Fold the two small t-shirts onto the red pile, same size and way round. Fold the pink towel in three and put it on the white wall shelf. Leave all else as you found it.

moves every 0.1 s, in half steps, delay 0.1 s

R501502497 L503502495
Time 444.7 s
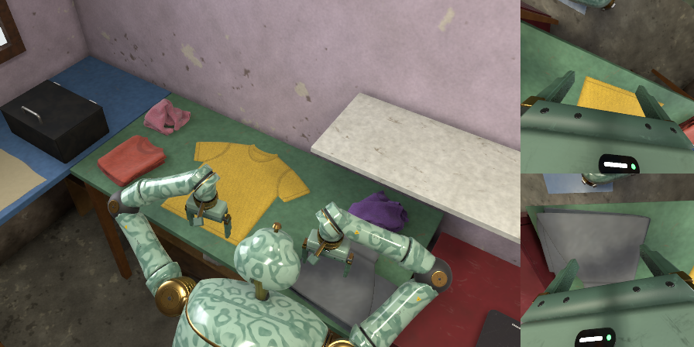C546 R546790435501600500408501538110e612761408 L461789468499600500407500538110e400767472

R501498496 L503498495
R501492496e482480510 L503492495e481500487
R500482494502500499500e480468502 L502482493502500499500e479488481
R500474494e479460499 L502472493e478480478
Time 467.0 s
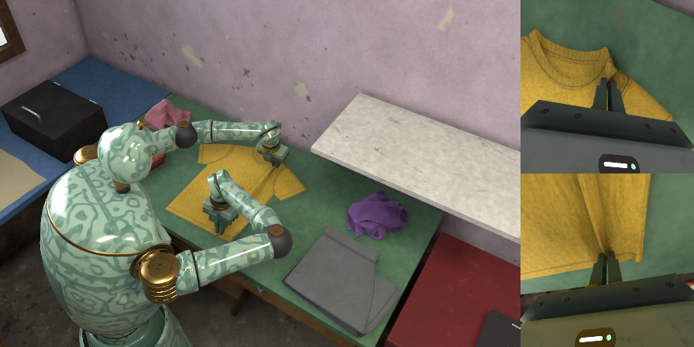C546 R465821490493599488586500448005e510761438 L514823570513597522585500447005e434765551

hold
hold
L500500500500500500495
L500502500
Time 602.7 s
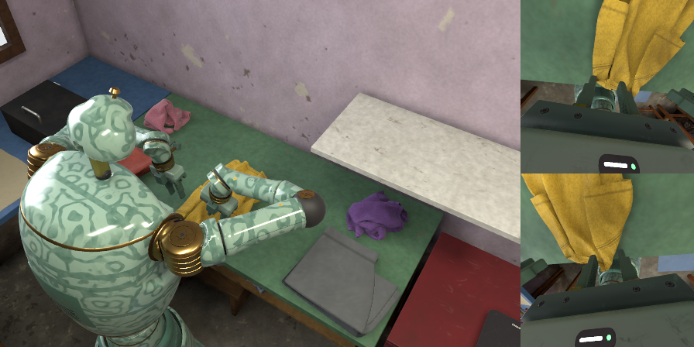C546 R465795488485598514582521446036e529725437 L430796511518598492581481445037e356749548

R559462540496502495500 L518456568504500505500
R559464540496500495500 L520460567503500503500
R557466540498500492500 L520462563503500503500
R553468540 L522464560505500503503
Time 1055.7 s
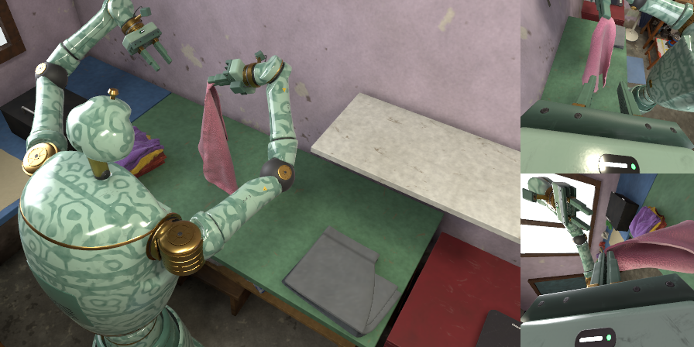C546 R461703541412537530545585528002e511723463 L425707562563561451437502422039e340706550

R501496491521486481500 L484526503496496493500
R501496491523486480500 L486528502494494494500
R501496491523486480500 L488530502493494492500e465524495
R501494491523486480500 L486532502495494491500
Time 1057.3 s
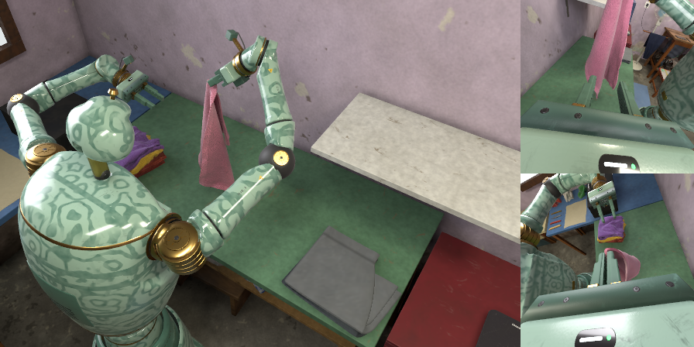C546 R462701535431565531549511587002e510707460 L414744562583532455452501412039e313731542

R499496496513492489500 L496532495496496495500
R499498498508494493500 L497522497
hold
L499502498
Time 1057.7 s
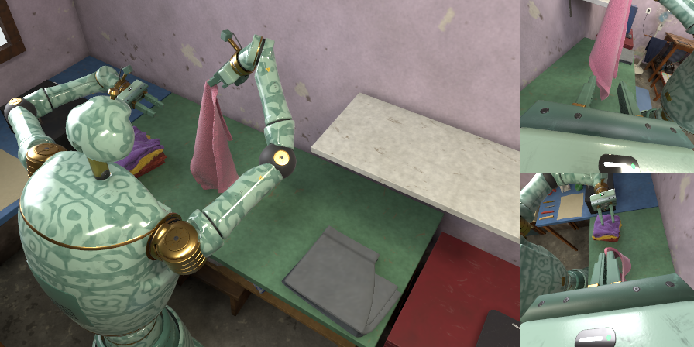C546 R462700535433567532544501590002e511706459 L414750561585529457455500411039e310733540

hold
R499498498502500499500
hold
hold
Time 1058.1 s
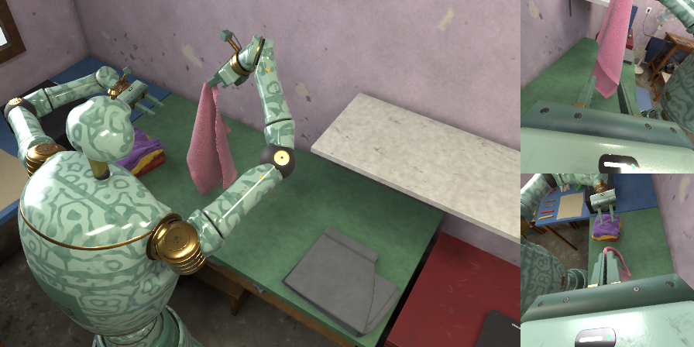C546 R462700535434567533544500590002e511706459 L414750561585529457455500411039e310733540

hold
hold
hold
hold
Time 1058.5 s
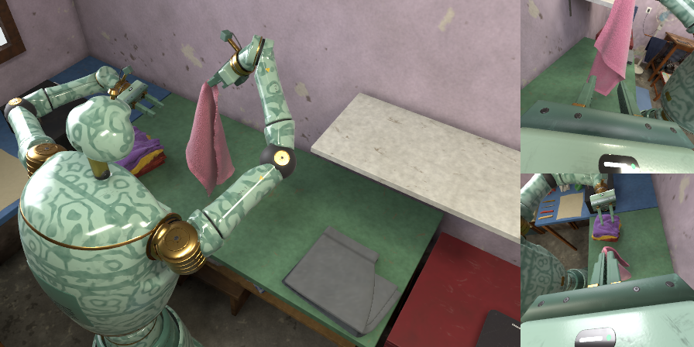C546 R462700535434567533544500590002e511706459 L414750561585529457455500411039e310733540

hold
hold
hold
hold
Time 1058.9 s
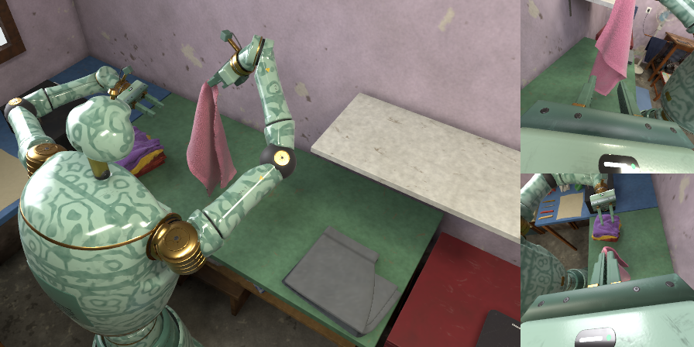C546 R462700535434567533544500590002e511706459 L414750561585529457455500411039e310733540

hold
hold
hold
hold
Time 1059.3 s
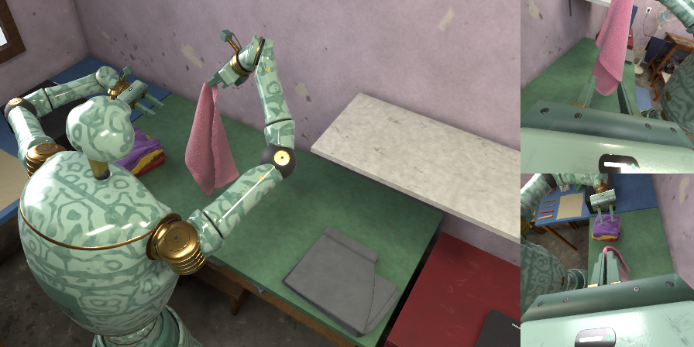C546 R462700535434567533544500590002e511706459 L414750561585529457455500411039e310733540

hold
hold
hold
hold
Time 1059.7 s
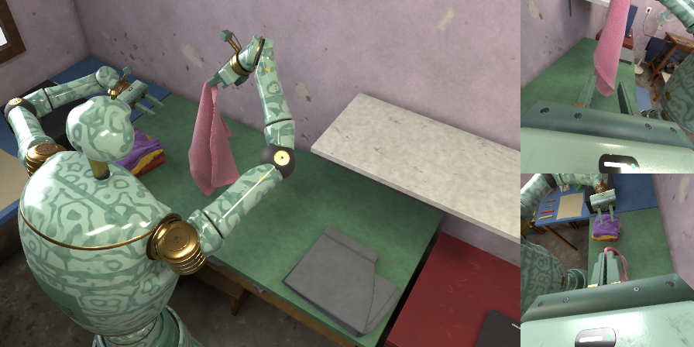C546 R462700535434567533544500590002e511706459 L414750561585529457455500411039e310733540

hold
hold
hold
hold
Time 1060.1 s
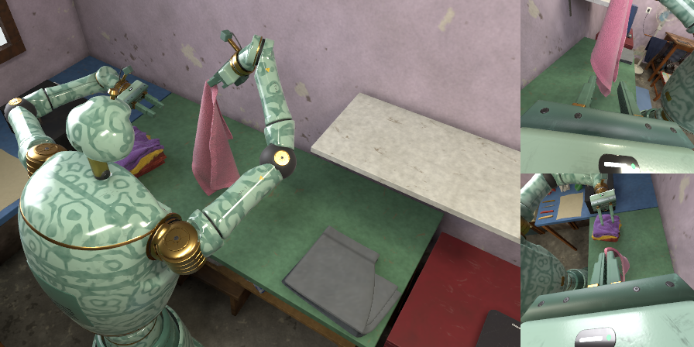C546 R462700535434567533544500590002e511706459 L414750561585529457455500411039e310733540

hold
hold
hold
hold
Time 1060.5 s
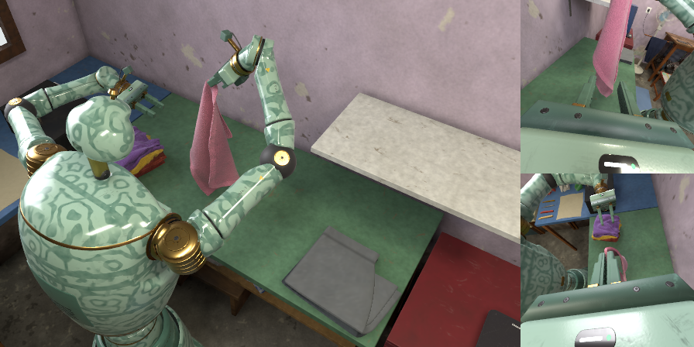C546 R462700535434567533544500590002e511706459 L414750561585529457455500411039e310733540

hold
hold
hold
hold
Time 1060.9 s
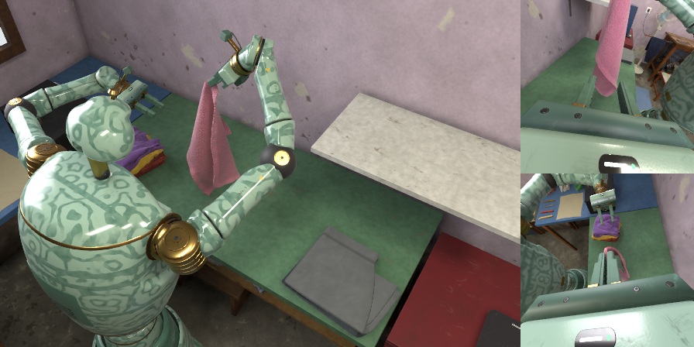C546 R462700535434567533544500590002e511706459 L414750561585529457455500411039e310733540

hold
hold
hold
hold
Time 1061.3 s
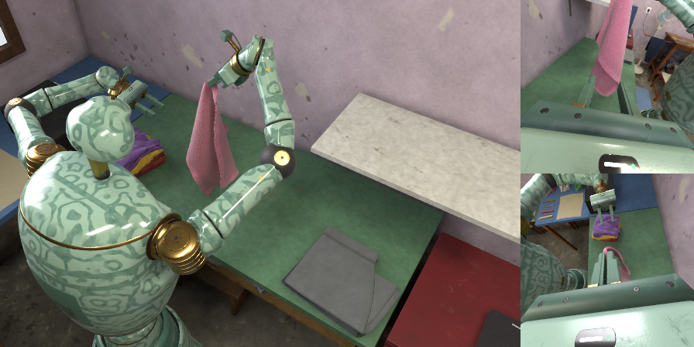C546 R462700535434567533544500590002e511706459 L414750561585529457455500411039e310733540

hold
hold
hold
hold
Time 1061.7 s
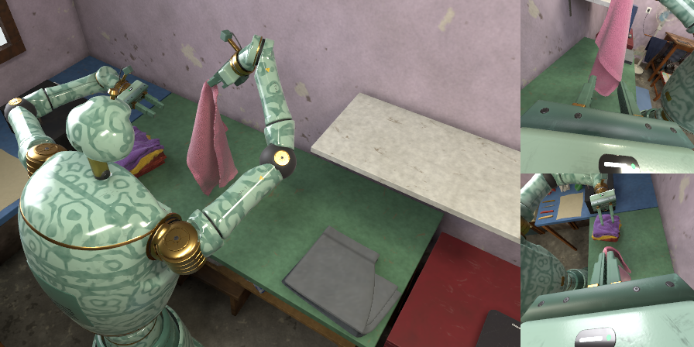C546 R462700535434567533544500590002e511706459 L414750561585529457455500411039e310733540

hold
hold
hold
hold
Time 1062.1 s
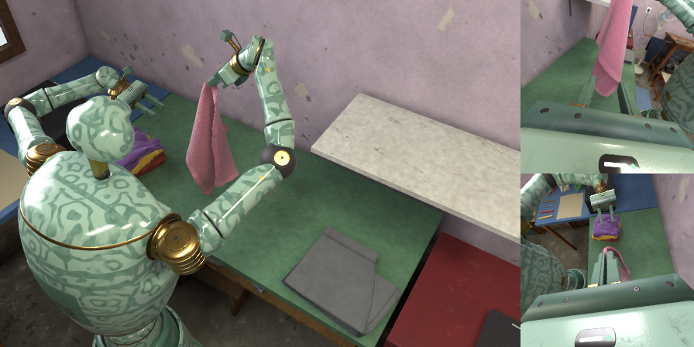C546 R462700535434567533544500590002e511706459 L414750561585529457455500411039e310733540

hold
hold
hold
hold
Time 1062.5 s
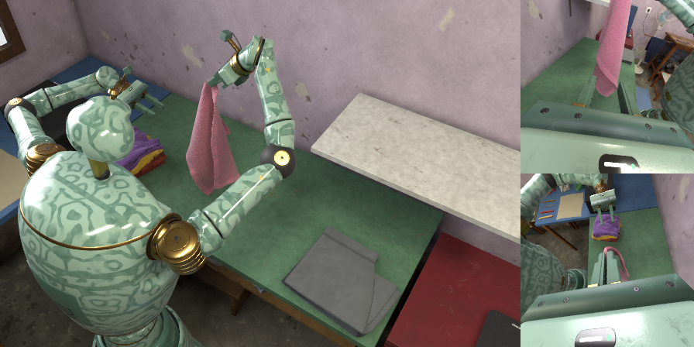C546 R462700535434567533544500590002e511706459 L414750561585529457455500411039e310733540

hold
hold
hold
hold
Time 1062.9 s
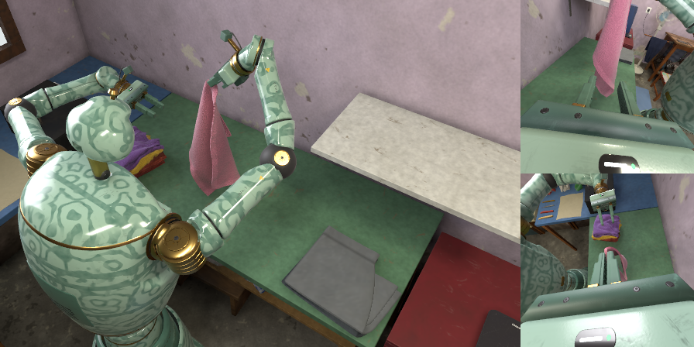C546 R462700535434567533544500590002e511706459 L414750561585529457455500411039e310733540

hold
hold
hold
R499498498503496495500
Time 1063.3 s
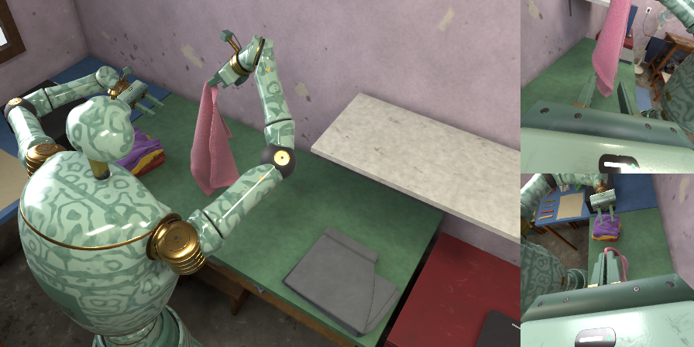C546 R462700535434567533544500590002e511706459 L414750561585529457455500411039e310733540

R501498497505492490500
R501498497508488485500
R501498497508486480500
R501498497508484479500
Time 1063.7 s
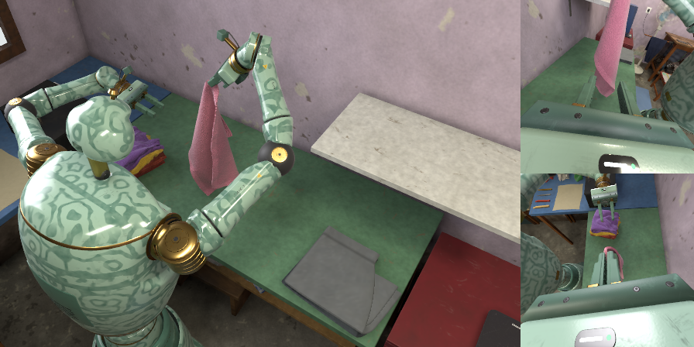C546 R463700535437571531538493592002e510703459 L414750561585529457455500411039e310733540

R501498497510484478500
R502498499510484478500
R501498497510484478500
R501498497510484478500
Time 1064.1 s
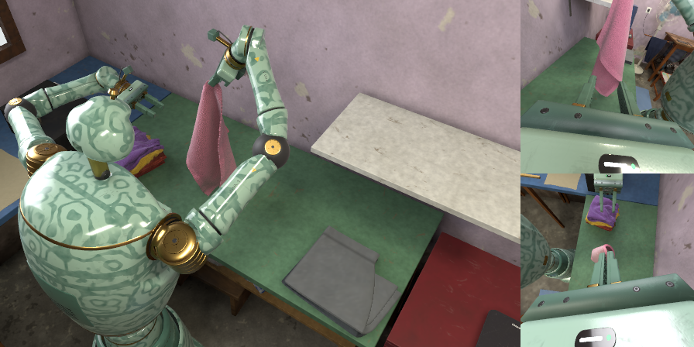C546 R463700535446579529524481595002e506698459 L414750561585529457455500411039e310733540

R501500497508484479500
R502498499508484480500
R502498499510484480500
R502498499510484478500
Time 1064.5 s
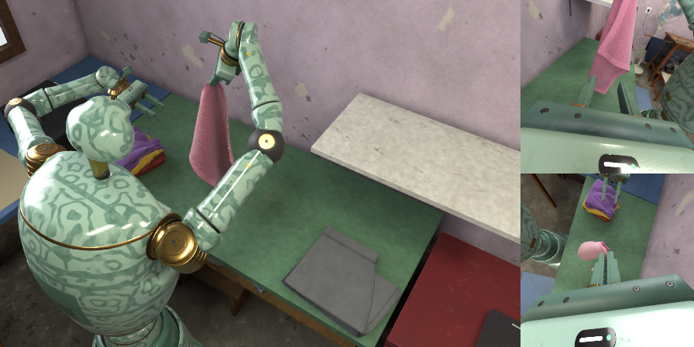C546 R463700535456585529508472596002e504693459 L414750561585529457455500411039e310733540

R501498497510484478500
R499498498510484478500
R502498499510484480500
R502498499510484480500
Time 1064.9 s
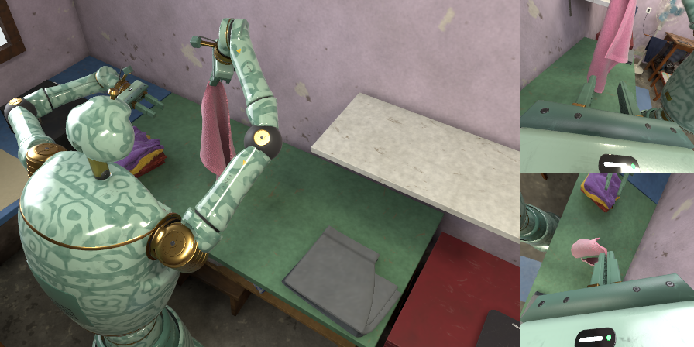C546 R464700535466589531492465593002e502690459 L414750561585529457455500411039e310733540

R502500499508484479500
R500498500508484479500
R500498500508484479500
R502498499505484477500
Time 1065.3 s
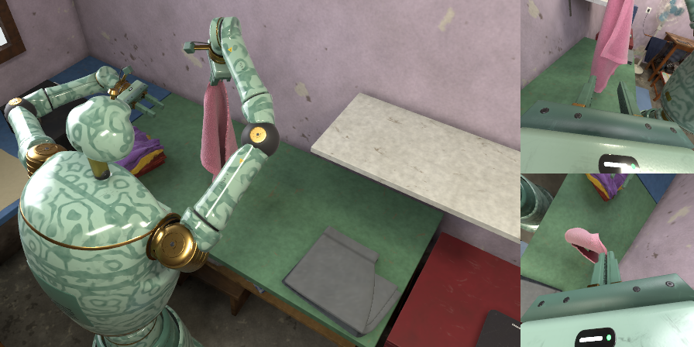C546 R464700535477591533475461589002e500687458 L414750561585529457455500411039e310733540

R503498497501484479500
R503500497501484479500
R502500499501482477500
R502500499501482477500
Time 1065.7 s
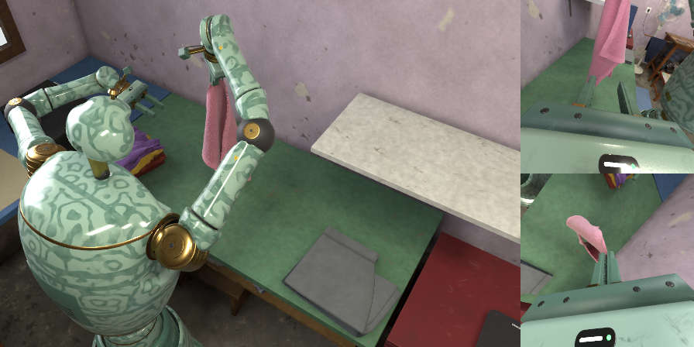C546 R465701535488594533458465584002e497683457 L414750561585529457455500411039e310733540

R501498497501484477500
R501498497501484479500
R501498497501482479500
R501498497501482477500
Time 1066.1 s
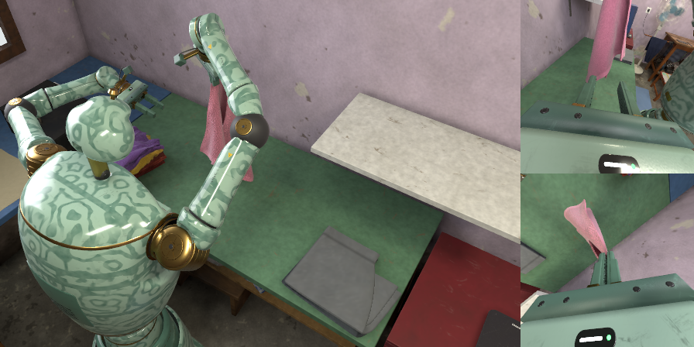C546 R465701535500594533442473577002e494680457 L414750561585529457455500411039e310733540

R500498500501484477500
R500498500501484477500
R502498499501484477500e492494501
R502498499501482479500
